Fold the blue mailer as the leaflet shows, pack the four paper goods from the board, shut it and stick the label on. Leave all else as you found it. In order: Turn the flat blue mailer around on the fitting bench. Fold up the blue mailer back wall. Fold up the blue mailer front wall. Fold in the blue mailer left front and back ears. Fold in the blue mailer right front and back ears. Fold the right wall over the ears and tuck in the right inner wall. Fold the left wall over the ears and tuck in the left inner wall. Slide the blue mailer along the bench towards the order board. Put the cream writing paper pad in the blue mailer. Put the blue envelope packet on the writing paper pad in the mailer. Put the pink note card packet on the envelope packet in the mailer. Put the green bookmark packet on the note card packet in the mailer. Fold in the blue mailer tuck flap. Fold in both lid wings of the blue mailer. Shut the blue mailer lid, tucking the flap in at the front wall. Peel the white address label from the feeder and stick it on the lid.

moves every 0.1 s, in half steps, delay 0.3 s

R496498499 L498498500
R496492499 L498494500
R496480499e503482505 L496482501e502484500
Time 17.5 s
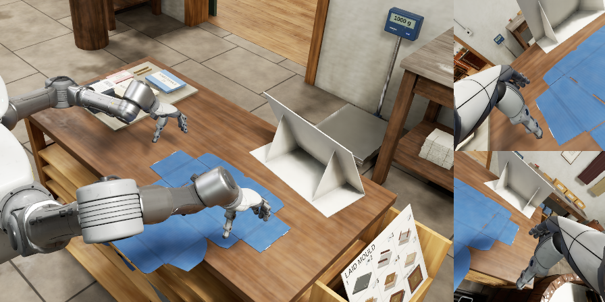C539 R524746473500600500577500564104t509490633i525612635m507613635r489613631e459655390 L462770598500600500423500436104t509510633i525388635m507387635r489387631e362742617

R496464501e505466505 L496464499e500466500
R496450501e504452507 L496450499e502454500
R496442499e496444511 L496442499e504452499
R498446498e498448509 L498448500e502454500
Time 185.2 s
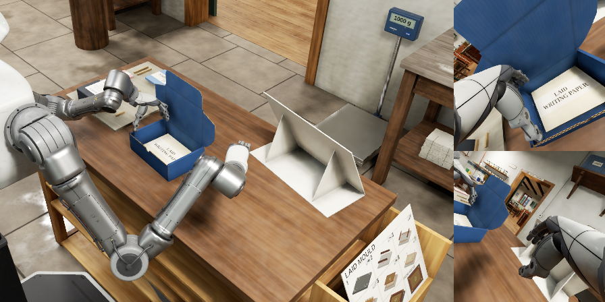C539 R520753541511583554516445582064t512511634i525591636m506591636r488591631e447771460 L442772618504600497426501433104t508515630i525383632m507382632r489382628e347767623

R516496480 B501514499
R515498482 B501513500
R511498485 B501512500
R509498486 B501510500
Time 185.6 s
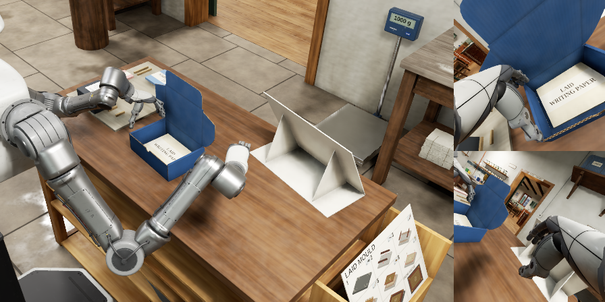C539 R520753540511583554516445582064t512511634i525591636m506591636r488591631e444769462 L438772622504600497426501433104t508515630i525383632m507382632r489382628e343767628

R510498488 B501508499
R508498488 B501507499
R506498490 B500506500
hold
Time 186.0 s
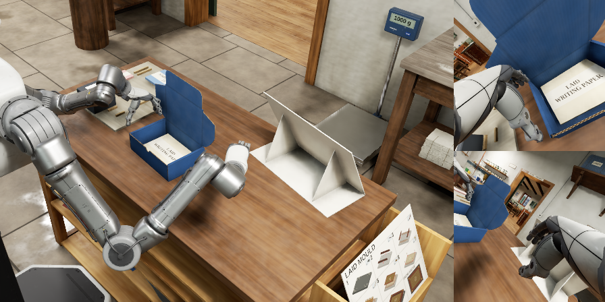C539 R520753541511583554516445582064t512511634i525591636m506591636r488591631e442767465 L434772626504600497426501433104t508515630i525383632m507382632r489382628e340767631

R498496498 B500502500
hold
hold
hold
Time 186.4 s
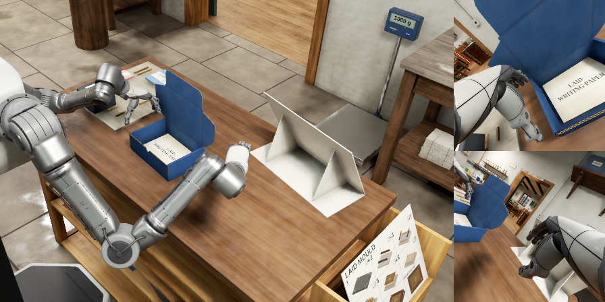C539 R520753540511583554516445582064t512511634i525591636m506591636r488591631e441767466 L433772628504600497426501433104t508515630i525383632m507382632r489382628e338767633

hold
hold
hold
hold
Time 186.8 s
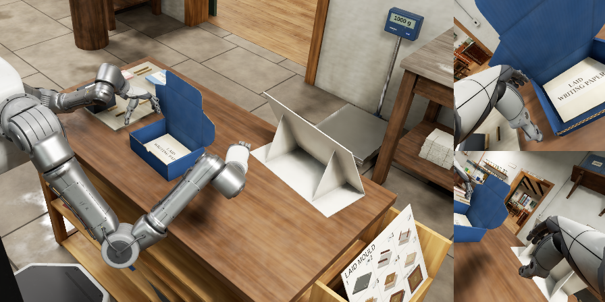C539 R520753540511583554517445582064t512511634i525591636m506591636r488591631e441767466 L433772628504600497426501433104t508515630i525383632m507382632r489382628e338767633

R498496500e509506502 L498496500e509506502
Re513512501 Le513512503
Re515516501 Le517516504
Re516518499 Le518518506
Re518520498 Le520520506
Re520522500 Le522522505
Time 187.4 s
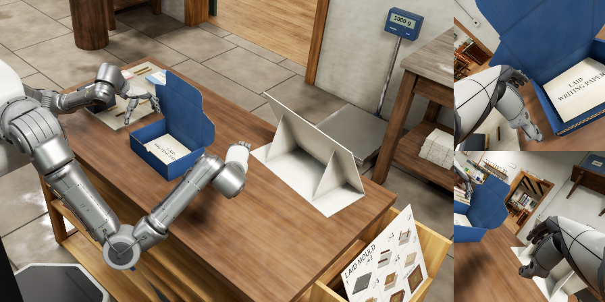C539 R520753540511584554517445582064t512511634i525591636m506591636r488591631e442768466 L433772628504600497426501433104t508515630i525383632m507382632r489382628e339768634

Re521524502 Le524522505
Re521524502 Le526524507
Re523524501 Le526522507
Re522522499 Le526522507
